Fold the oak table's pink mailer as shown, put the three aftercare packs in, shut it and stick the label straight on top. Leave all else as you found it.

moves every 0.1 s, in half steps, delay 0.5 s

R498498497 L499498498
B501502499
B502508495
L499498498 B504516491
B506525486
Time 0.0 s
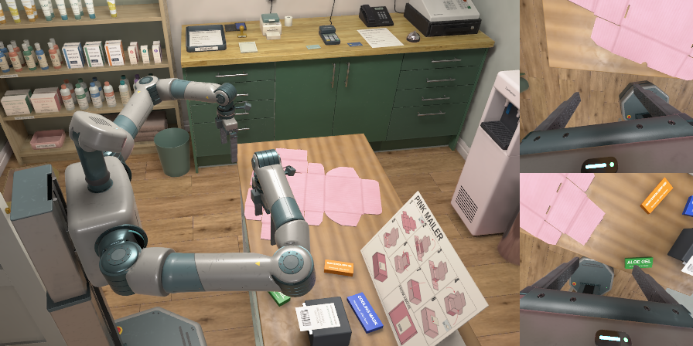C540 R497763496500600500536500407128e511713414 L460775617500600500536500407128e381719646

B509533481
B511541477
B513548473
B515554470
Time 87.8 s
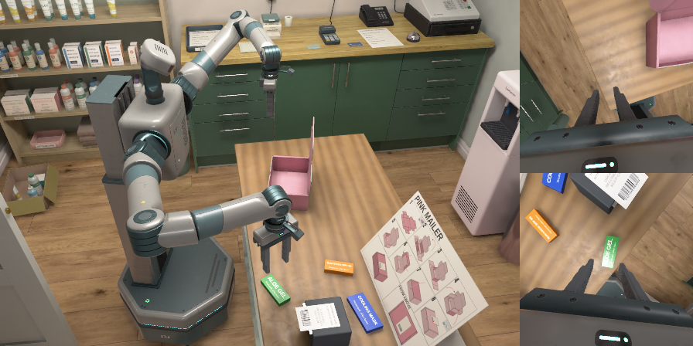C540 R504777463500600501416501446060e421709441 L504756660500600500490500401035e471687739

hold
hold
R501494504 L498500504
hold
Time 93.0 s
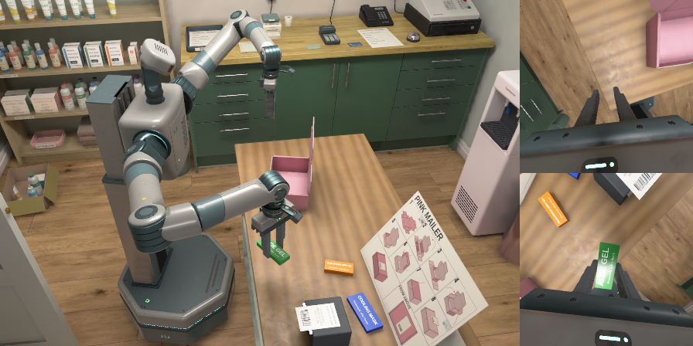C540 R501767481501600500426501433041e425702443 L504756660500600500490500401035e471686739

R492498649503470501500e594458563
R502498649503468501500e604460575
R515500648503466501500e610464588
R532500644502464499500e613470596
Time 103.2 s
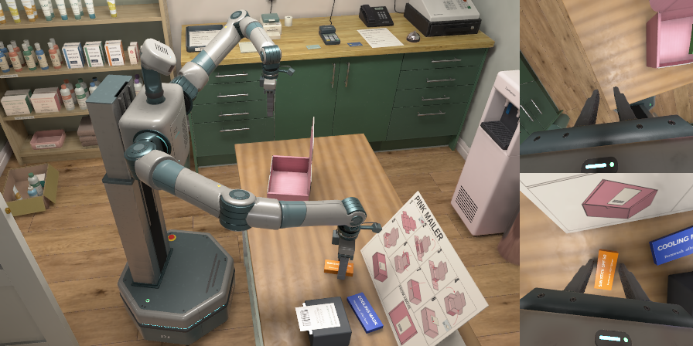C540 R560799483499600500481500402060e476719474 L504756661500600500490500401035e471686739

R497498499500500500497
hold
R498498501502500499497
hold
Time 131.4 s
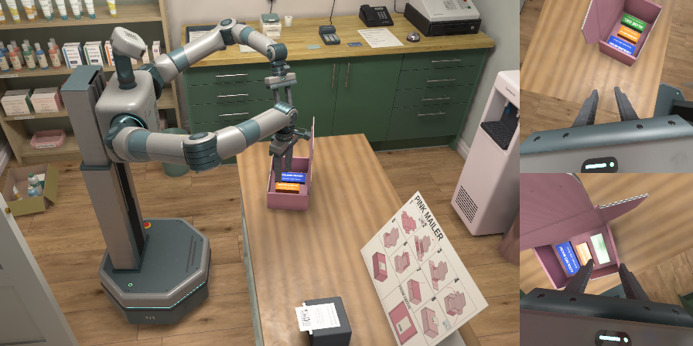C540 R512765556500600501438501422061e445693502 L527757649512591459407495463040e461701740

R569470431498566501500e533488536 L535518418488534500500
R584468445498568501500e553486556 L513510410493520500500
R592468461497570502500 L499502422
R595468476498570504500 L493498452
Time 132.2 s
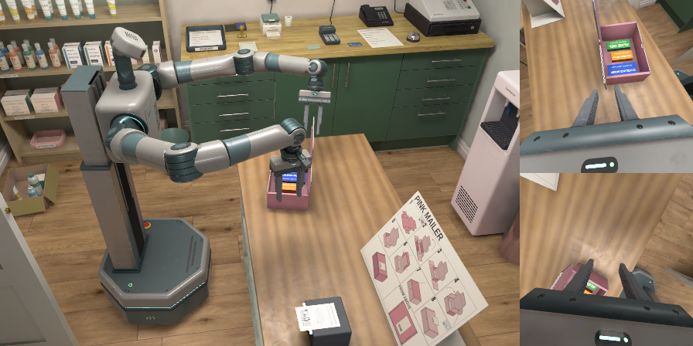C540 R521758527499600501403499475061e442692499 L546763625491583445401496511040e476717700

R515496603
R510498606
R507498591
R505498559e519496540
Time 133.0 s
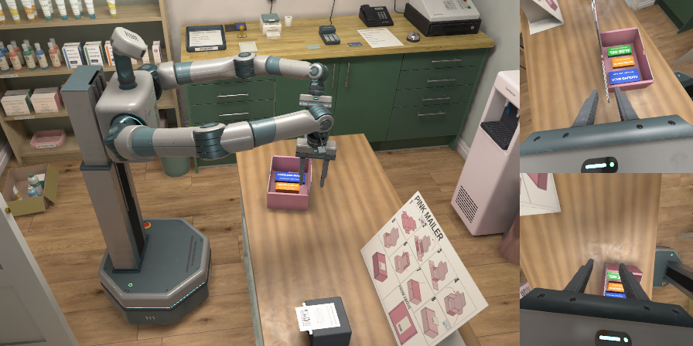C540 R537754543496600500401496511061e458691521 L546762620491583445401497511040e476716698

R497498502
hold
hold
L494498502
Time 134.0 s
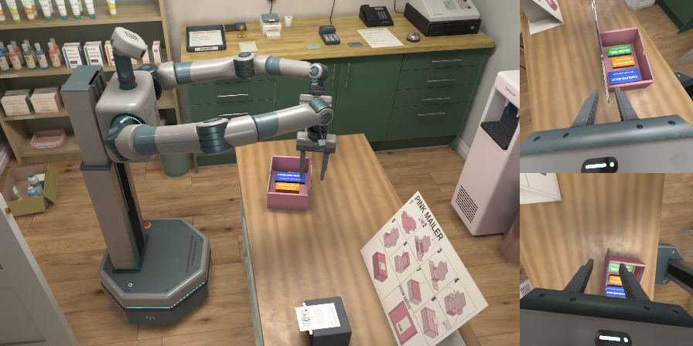C540 R538754549496600501401496511061e458690523 L546763621491583445401497511040e476717698

R497498502499500498479
hold
hold
R498498501500502500500 L495498503500496500500
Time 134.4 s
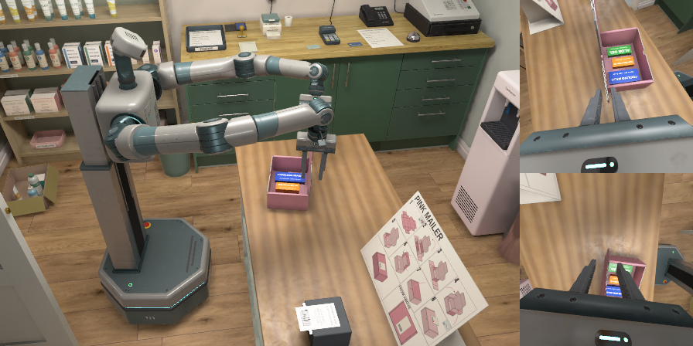C540 R538754549496600501401496511021e458690523 L546763621491583445401496511002e476717698

R495496503498514501500 L489498502500484500500e498492530
R491496504498530501500 L484498501502470499500
R486496504497542499500 L479498501502458499500
R484496505497548499500 L477498501502454499500
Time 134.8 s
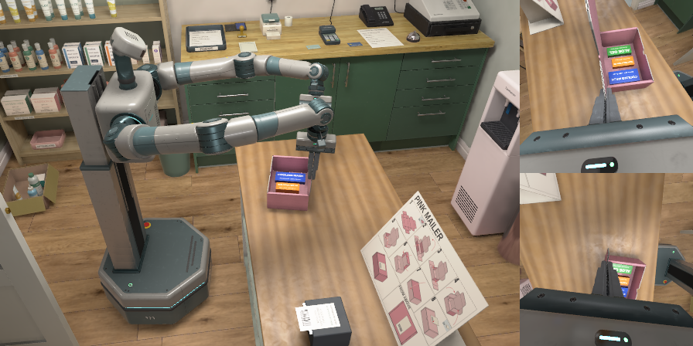C540 R538754549497600501401497511002e458690523 L546763621491583445401497511002e476717698

R486496507497548499500 L476498499502452499500
R486496507498550501500 L475498498503452501500
R486498507498550501500 L473496496501452502500e485462536
R486496507498550501500 L474496493501454502500e485456524
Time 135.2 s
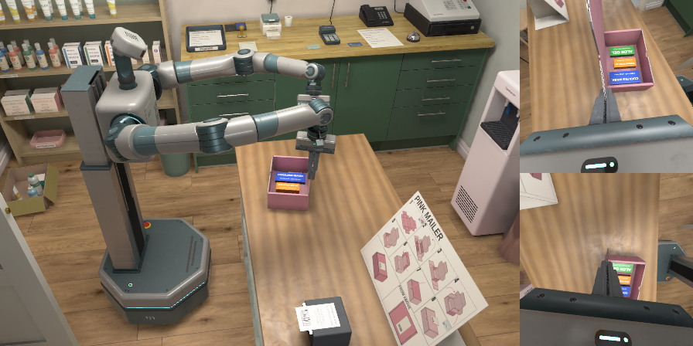C540 R537754549497600501403497523002e457689522 L544763621499583444400497498002e475714707

R487496509498550501500 L476496492501454502500e486450512
R487496509498550501500 L477496491501454502500
R488498510498550501500 L479496490501452502500
R488498510498548501500 L481496489503452501500
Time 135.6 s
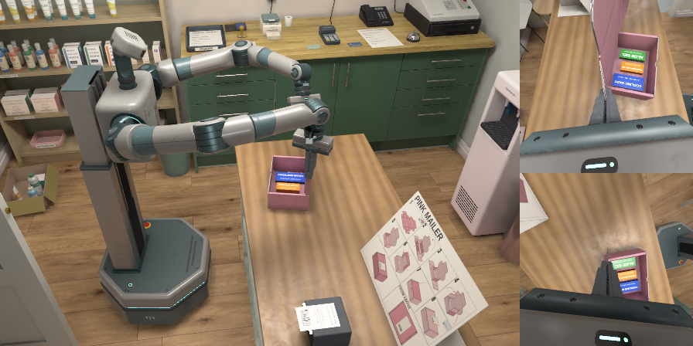C540 R535754550497600500413497549002e456688521 L541762620514583447405498470002e472710718

R489498512498548501500 L480496487503452501500
R490496511498548501500 L481496486503452501500e492444458
R492496513498550501500 L483496485503452501500e492444448
R492496513498550501500 L485496484503452501500e494448439
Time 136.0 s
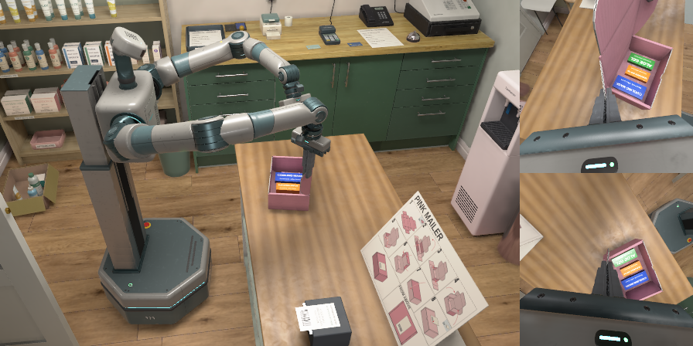C540 R533754551497600501432498573002e455686520 L538762619530584454418498443002e469700720

R492496513498550501500 L486496483503452501500e495454434
R492498513498548501500 L488498482503452501500e496460428
R491498515499548498500e504506502 L488498482501454497500
R488500515499548496500 L486500483501454494500
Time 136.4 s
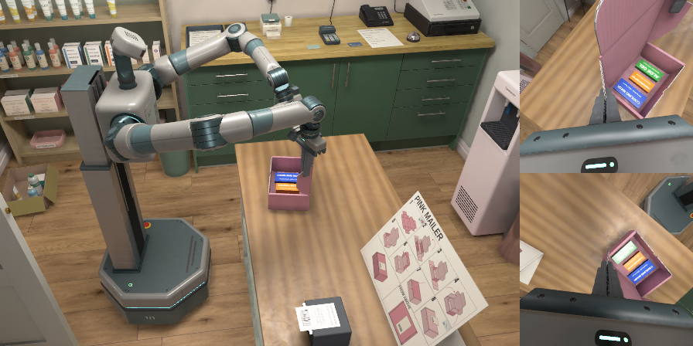C540 R532754553497600500454498589002e454684521 L535762617541584464436498423002e467690715

R485500517501546490500 L485502484498454489500
R482502516500544486500 L484506482497456485500
R478504517501544483500 L482508483496456483500
R475506516500542478500e470490465 L480510484496460479500e495488422
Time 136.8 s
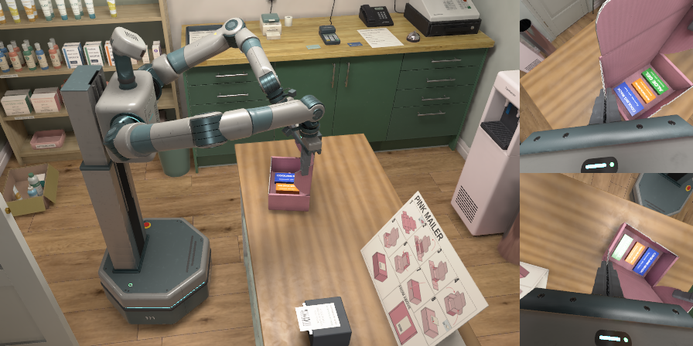C540 R532754554497600500477499597002e454683521 L533762614548584476456499410002e466682705

R470510512500530471500e462498449 L479514490494470473500e496492436
R465514509498518463500e452502438 L476520496495484463500e498500449
R459518507496508457500 L476524499494494458500e505514461
R458522506495502456500e448512436 L475528502495498456500e513530461
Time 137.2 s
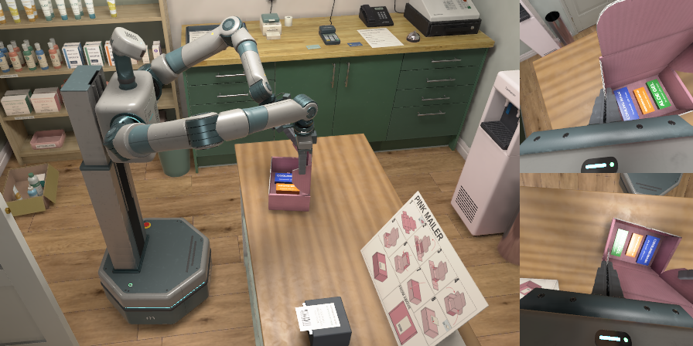C540 R529754556505600500502500600002e450681517 L531763612559580489481500402002e464678694

R458524506493500457500e458524439 L478530503495498456500e519544456
R461528506493500457500e467538443 L478532503495500456500
R461532506495500456500e476546449 L479534501495500456500e531580456
R464532507495500460500e485556455 L481532500494500458500e536596464
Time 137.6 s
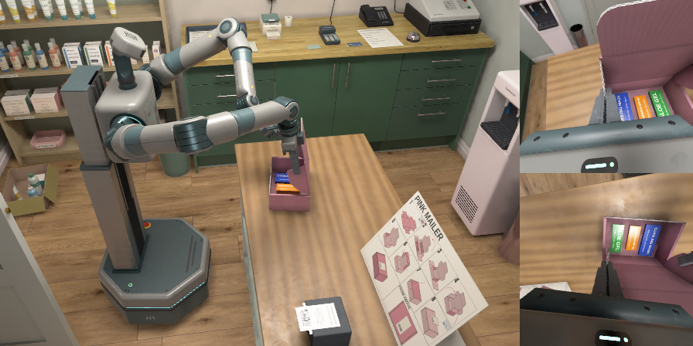C540 R525757558525597497516499599002e441680507 L528766610575566495494500400002e464676685

R474522508497500473500 L484524501495498470500e530582480
R486512507498500487500
hold
hold
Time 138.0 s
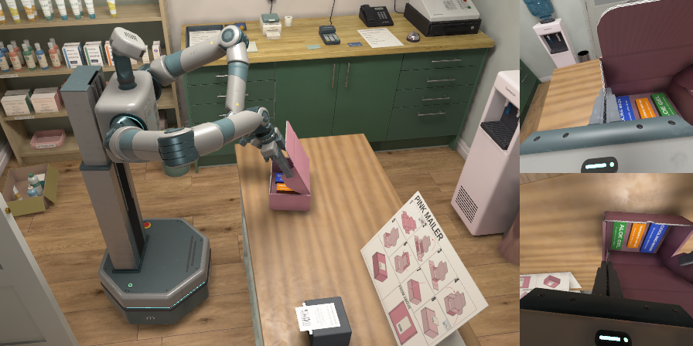C540 R518761558551586494515498599002e434684496 L525770611590543493493498400002e467684678

hold
hold
R498498501500500500500
hold
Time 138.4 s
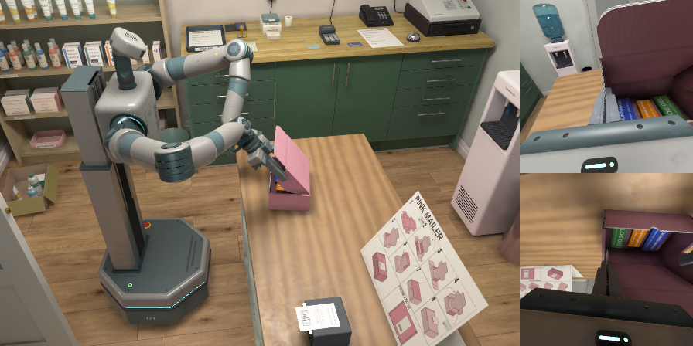C540 R516764559563578493515496599002e432690492 L523773611595530493494497400002e470693675

hold
R499496503
R497498502500500500500
hold
hold
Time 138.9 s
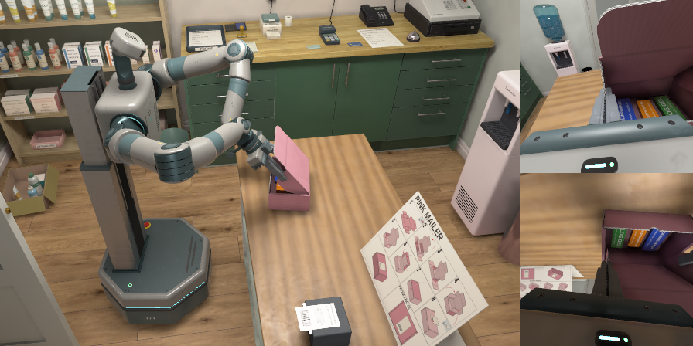C540 R515764559563577494515496599002e432690492 L523773611595530493494497400002e470694675

hold
R499496503
R499496503500500500540
R499496503500500500540
R499498503500500500535
L497502502
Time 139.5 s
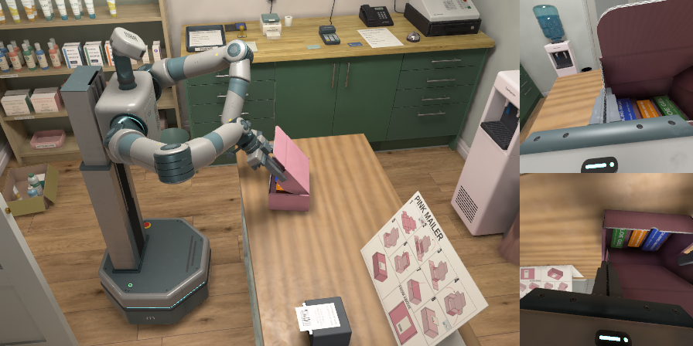C540 R515764559563577494515496599002e432691491 L523773611595530493494497400002e470694675

hold
hold
R494494502498500501500
R473468499496496505500 L497502502499500503500
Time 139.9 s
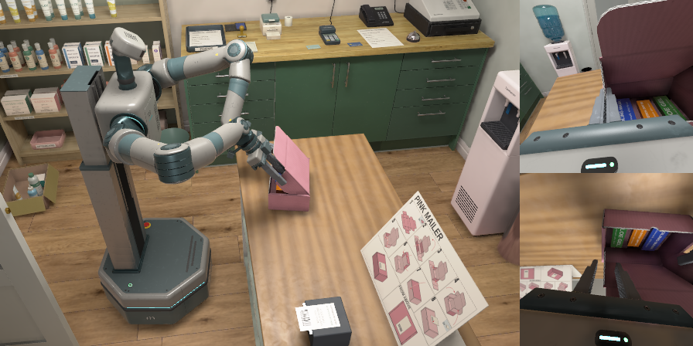C540 R515764559563577494515496599043e432691492 L523773611595530493493497400002e470694675

R450436490492492505500
R447420458490488507500e429478460
R456426426490486507500e413492447
R488434427487474513500e433498460
R513436454480462520500e469484489
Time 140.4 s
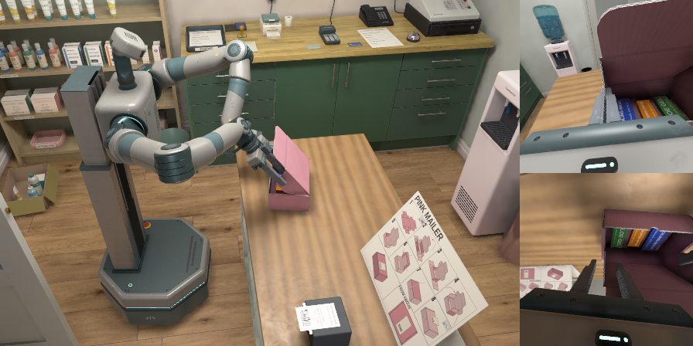C540 R515763559562578493514497599048e432690491 L523773610595529493493497400002e470694675

R533434485474450526500e509468521
R539432505471444529500e532456541
R541432511471442529500e542456549
R539434513470442527500e549458556
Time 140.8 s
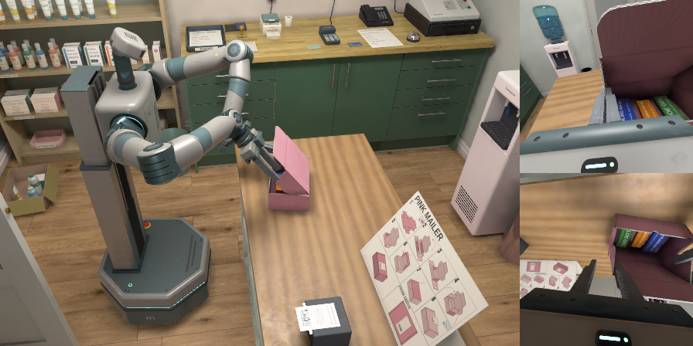C540 R508751549560580494506503600048e419688484 L523773611595529493493498400002e470694675

R538440518471440526500e555464562
R537448531473440525500e562468569
R533462555475438524500e568474575
R528478580477436520500e572478582
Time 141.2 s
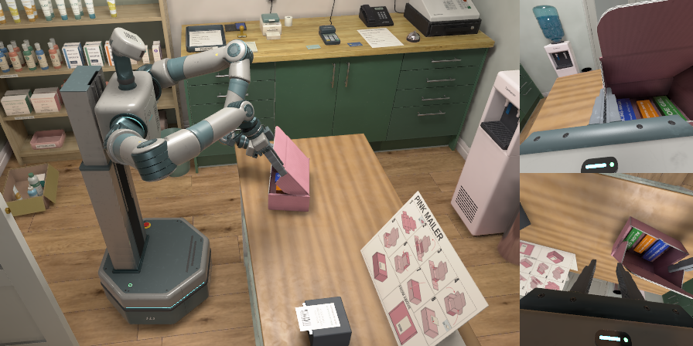C540 R515740548546589498472517594048e422682489 L523773611595529493493497400002e470694675

R521494606479434519500
R517506621482434516500
R514514632484434515500
R514516634484434515500
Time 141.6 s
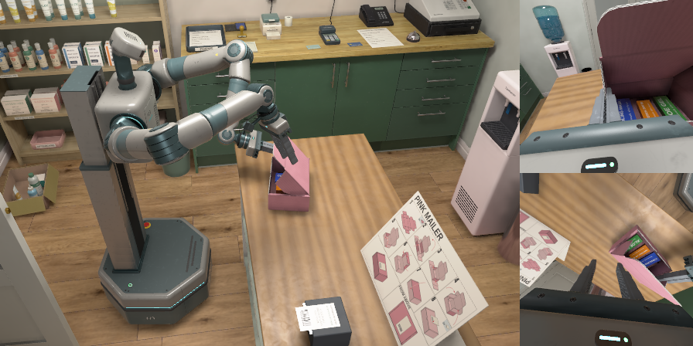C540 R521732553534594498440523576048e431676499 L523773610595529493493498400002e470694675

R512520635484434515500e574506609
R505520633485436514500e568506611
R487528604489452509500
R464538566493470504500
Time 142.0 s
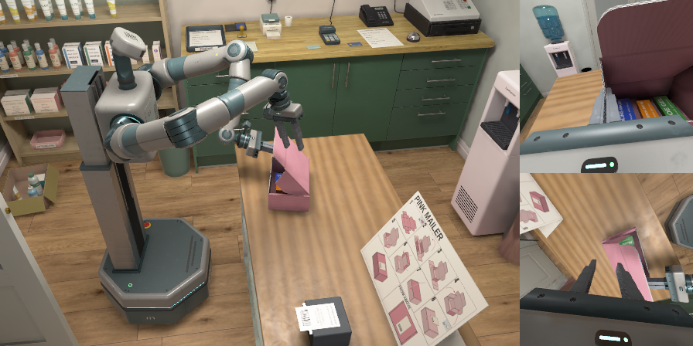C540 R524733569526597499417523551048e443673514 L523773610595529493493497400002e470694675

R448544534496486498500
R445548514498496489500
R455554508497500478500
R467560505498500471500
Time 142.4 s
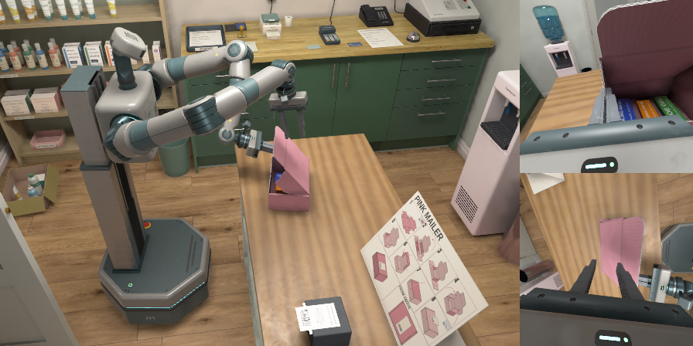C540 R525737590518598498403518517048e453674530 L523773611595529493493497400002e470694675

R487570506497500478500
R509574503500500493500
R529570500502500518500
R538560499504500536500
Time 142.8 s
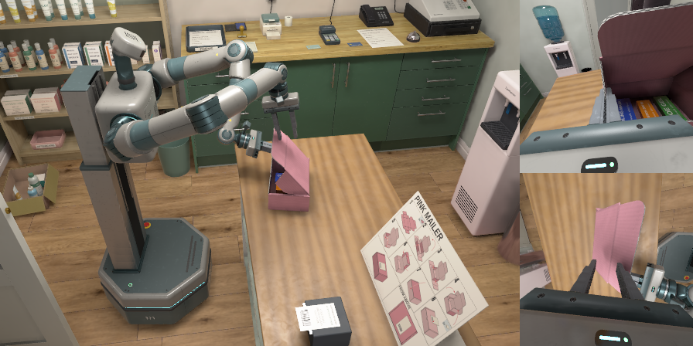C540 R517745594525597497404525511048e452674527 L523774610596528493493498400002e470694674

R522534500503500522500e530530524
R497504502501500497500
R482484505499502477500
R473468506498502475500
